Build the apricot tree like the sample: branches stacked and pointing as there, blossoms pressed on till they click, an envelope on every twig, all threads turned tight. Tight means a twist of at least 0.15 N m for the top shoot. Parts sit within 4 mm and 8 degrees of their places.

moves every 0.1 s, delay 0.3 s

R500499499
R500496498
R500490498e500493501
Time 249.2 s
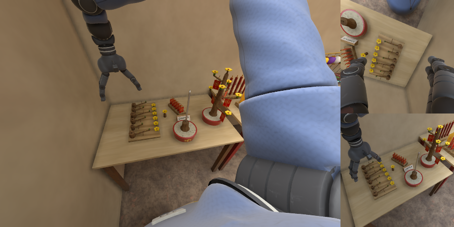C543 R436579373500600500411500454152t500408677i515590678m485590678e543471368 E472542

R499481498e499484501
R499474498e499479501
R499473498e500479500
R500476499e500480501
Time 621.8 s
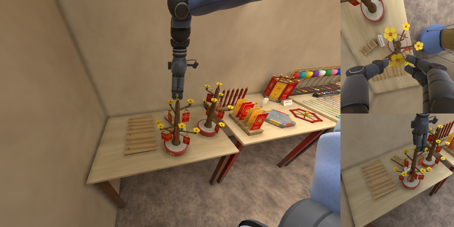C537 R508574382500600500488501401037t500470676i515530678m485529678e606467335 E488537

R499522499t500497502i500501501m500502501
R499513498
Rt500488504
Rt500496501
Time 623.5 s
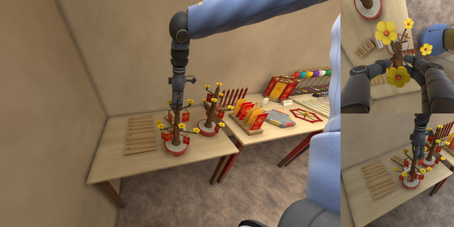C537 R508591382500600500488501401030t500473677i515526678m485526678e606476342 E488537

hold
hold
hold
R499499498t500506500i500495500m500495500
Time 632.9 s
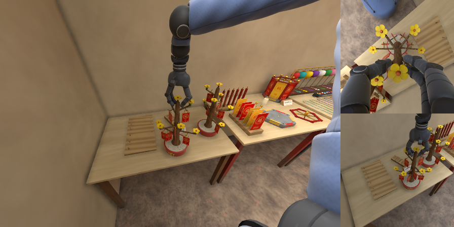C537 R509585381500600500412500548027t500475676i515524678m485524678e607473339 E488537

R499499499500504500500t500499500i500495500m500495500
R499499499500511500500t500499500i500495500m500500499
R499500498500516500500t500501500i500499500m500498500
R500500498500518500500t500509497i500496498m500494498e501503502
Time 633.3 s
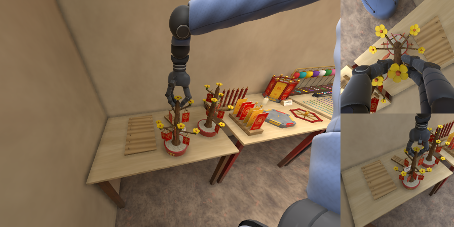C537 R509585381500600500412500548017t500479677i515518678m485519679e607473339 E488537

R500499498500517500500t500514495i500492496m500489496
R499499498501517500500t500514495i500490496m500487495
R499499499501518500500t500514494i500489495m500486494
R499498499500518500500t500516493i500488495m500484494
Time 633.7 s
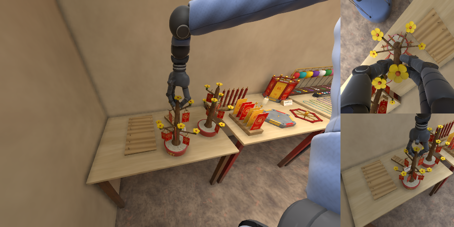C537 R509586381500600500426500567015t500480676i515515678m485519679e607474340 E488537

R499498499500518500500
R499498499500517499500e500503502
R499498499500514499500t500515494i500489496
R499498499500510500500
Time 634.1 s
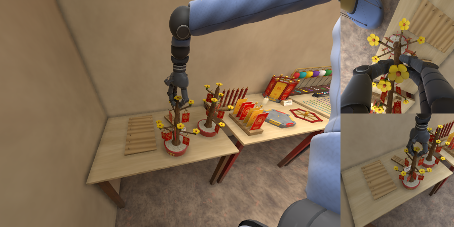C537 R509586381500600501445500584013t500481676i515514677m485518678e608476341 E488537

R499499499500498500500
hold
hold
hold
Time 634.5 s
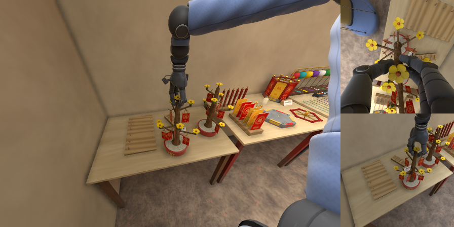C537 R509586381500600500459500591013t500481676i515514677m485518678e608476341 E488537

hold
R499498498t500511496i500493497m500489496
R499497498t500503499i500498499m500497499
R499494499t500499500i500501500m500501500
R499490499t500498500i500502500m500502500
R500486498t500497500i500503500m500503500
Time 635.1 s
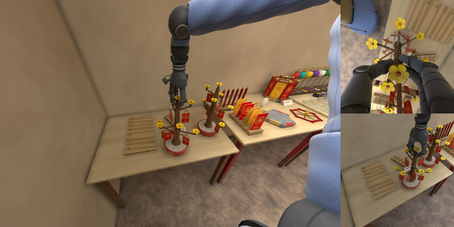C537 R508586381501600500455500589013t500480676i515514677m485518678e607476341 E488537

R500483498t500496500i500505500m500505500
R499480498t500487500i500515500m500512500e500491493
R499476499t500480500i500523500m500519499e498487490
R499471499t500475500i500527500m500524499e494477481
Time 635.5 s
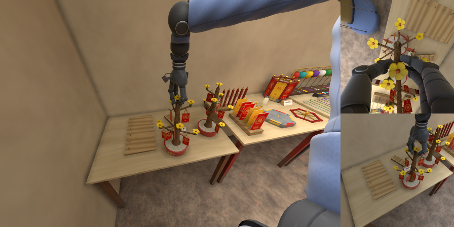C537 R509582381501600501455500589019t500477676i515517678m485521678e608474340 E488537

R499469499i500521500m500519500e493474478
R499470498e495481483
R499476498m500505500e498490491
R499484500
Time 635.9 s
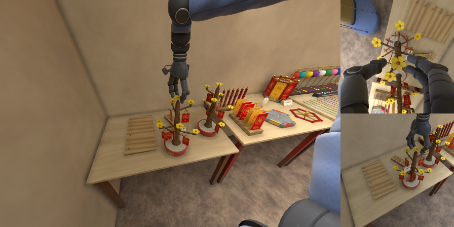C537 R509571381501600500455500589066t500454677i515542678m485543678e605465332 E488537

R499489500
hold
R499497498
hold
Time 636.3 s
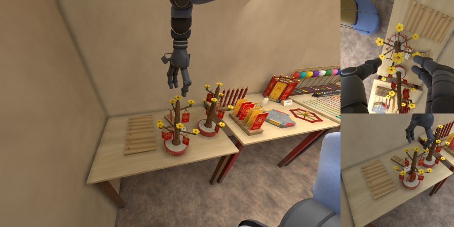C537 R509563381501600500455500590080t500448677i515550678m485550678e605461329 E488537

hold
R484517498t500504500i500496500m500496500
R469535499500501500500t500505500i500495500m500490500e479514526
R464546502t500505500i500495500m500495500e473518531
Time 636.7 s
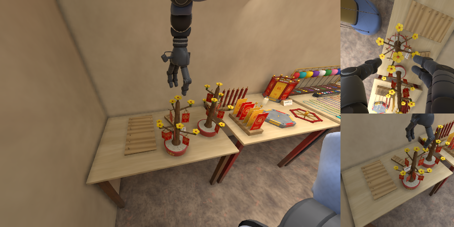C537 R509562381501600500455500590080t500448677i515550678m485550678e605461329 E488537

R468546505501501500500t500505500i500495500m500495500e476520530
R473548509501501501500t500505500i500495500m500496500e479524531
R477549512t500501500i500499500m500499500e479527531
R479549515500502501500t500505500i500496500m500496500e479529530
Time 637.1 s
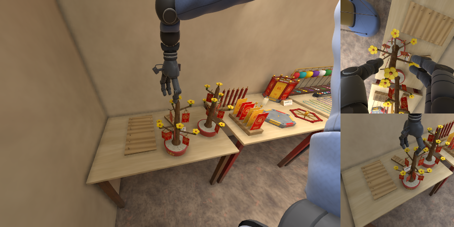C537 R496579382502600500457500590068t500454677i515545678m485544678e594467340 E488537

R479550516t500502500i500498500m500499500e478530529
R479550517501501501500t500507499i500495500m500495499e478530528
R480549518501501501500t500499500i500499500m500500499e478531527
R480549519501502501500t500499500m500501500e477533525
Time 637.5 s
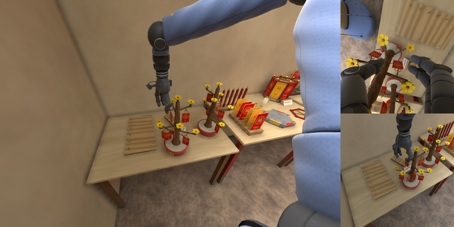C537 R487601388501600500459501591060t500458677i515541678m485540678e583478352 E488537

R481546519e477533523
R489529513e487522514
R496510505
hold
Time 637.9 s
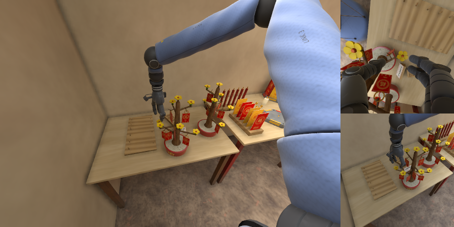C537 R479621396501600500460501592059t500459676i515540678m485540678e572490362 E488537

hold
R501507500t500504500i500496500m500496500e505516508
R502516501t500512500i500488500m500488500e509528513
R503520501e507528513
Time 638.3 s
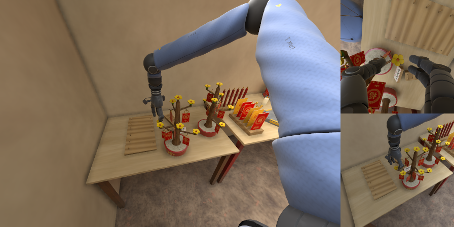C537 R478624398500600500460500592059t500459676i515540678m485540678e571492364 E488537

R501517500t500512500i500488500m500488500e505525511
R500509499t500504500i500497500m500497500e503517507
R499502498t500503499i500498499m500498499
Rt500505498i500497499m500497499
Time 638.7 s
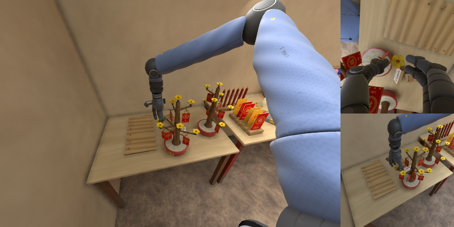C537 R479632398500600500460500592035t500471676i515528678m485529678e574502368 E488537

R499499499t500507498i500495499m500495499
hold
Rt500507498i500495499m500495499
hold
Rm500495499
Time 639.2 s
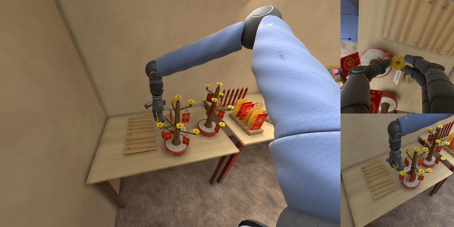C537 R479632398500600501460500592030t500473676i515526678m485526678e574503369 E488537

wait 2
R499499498
R499499497500499500500
R498499497500498500500
R498499497500498500500
R497499496
R497499496500498500500
hold
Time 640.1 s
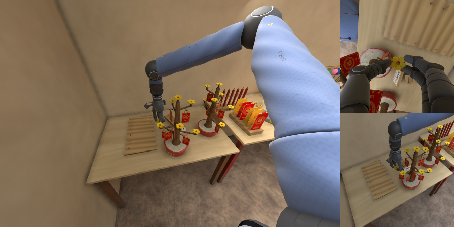C537 R479633398500600501458499591030t500474676i515526678m485526678e574503368 E488537

hold
hold
hold
hold
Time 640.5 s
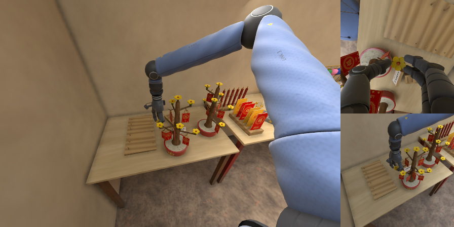C537 R478633398500600501457499590030t500474676i515526678m485527678e574503368 E488537

hold
hold
hold
hold
R498499497
hold
hold
Rt500505499i500494499m500493498
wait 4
R499499498500501500500
R499499499500502500500
R500499500500502500500
R500499500
R500499500500501500500t500505499i500496499m500495499
Rt500506498m500494498
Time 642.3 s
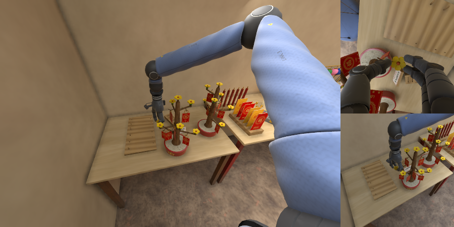C537 R479632398500600501459499591030t500474676i515525678m485527678e574503369 E488537

Rt500504499i500497499m500496499
Rt500505499
Rt500504499
Rt500502500i500499500m500499500
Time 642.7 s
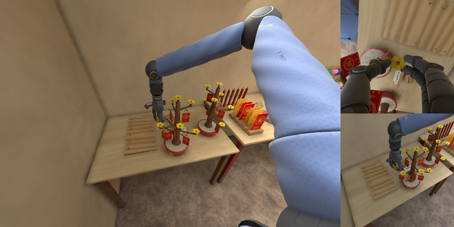C537 R479632398500600501460499592032t500472677i515526678m485527678e575503369 E488537

R500498499t500499500i500501500m500501500
Rt500498500i500502500m500502500
Rt500497500i500504500m500503500
Rt500496500i500504500m500504500
Rm500502500
R499496498i500502500m500502500
R500481496
R502464493i500501500e507480490
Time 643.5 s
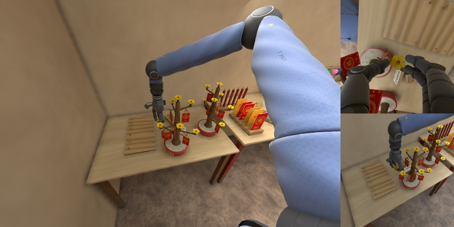C537 R479632398500600501460499592040t500468677i515530678m485530678e575503369 E488537

R505453488500499500500e511474486
R508449484e514474484
R510445481500498500500e517472481
R511444479500498499500e518470478
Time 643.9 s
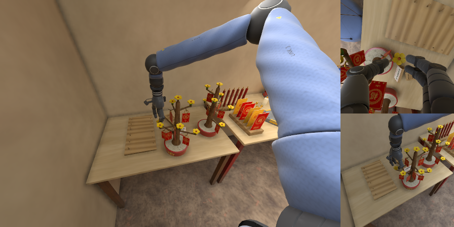C537 R480620396500600501459499591042t500467677i515531678m485531678e578496364 E488537

R512443477499498499500e517471477
R514443477499498499500e519472476
R516444480499497500500e521474475
R520446482e523476474
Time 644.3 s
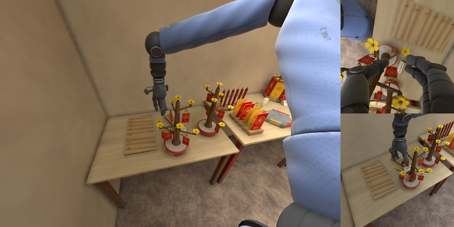C537 R485597388500600502457498590042t500467677i515531678m485531678e586483355 E488537

R526452486499498499500e525481475
R531461491499498499500e527484475
R538477498499498499500e528482471
R541490503500498499500e527488475
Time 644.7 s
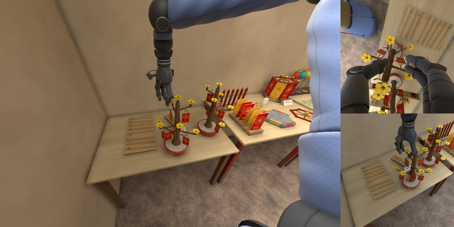C537 R494576381499600502454498589042t500467677i515531678m485531678e596472344 E488537

R527496503e518497487
Re507501497
hold
R497499499
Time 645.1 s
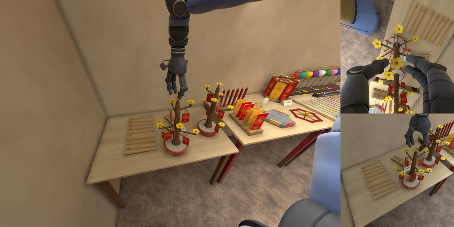C537 R509570381499600501452499588042t500467677i515531678m485531678e607468334 E488537

R499500498
R500508498
R500517498
R499523499
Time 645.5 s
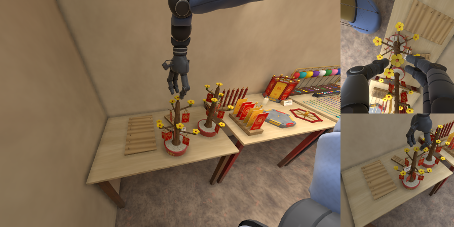C537 R509570381500600501452499588042t500467677i515531678m485531678e607467334 E488537

R499524498e502512509
R499523498e502511508
R499520498e502511509
R499512498
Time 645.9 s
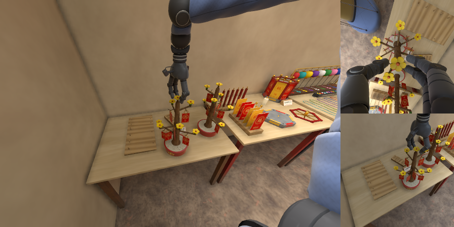C537 R509579381500600501452499588042t500467677i515531678m485531678e607471337 E488537

hold
hold
hold
R499500499t500506500i500495500m500495500
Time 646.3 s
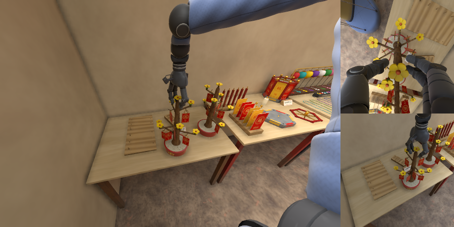C537 R509585381500600501452499587042t500467677i515531678m485531678e607474340 E488537

R499501500
Rt500506500i500495500m500495500
Rt500506500i500495500m500495500
Rt500505500i500495500m500495500
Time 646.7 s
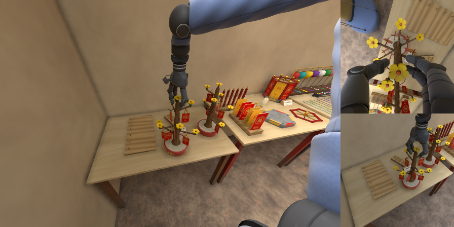C537 R509585381500600501452499588034t500472677i515528678m485528678e607474340 E488537

Rt500505500i500495500m500495500
Rt500505500i500495500m500495500
Rt500501500i500495500m500495500
Ri500495500m500495500
